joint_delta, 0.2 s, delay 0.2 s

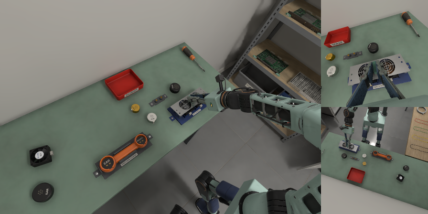R joints -31 16 -65 131 -90 -28 -101, 509 -181 68, 65 -8 -75, -11 -99 0, 11. Torso joints 253. Base. Camera 366 335 722, 27 -47 -84, -71 -68 15

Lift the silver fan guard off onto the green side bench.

R487496492463429503584489
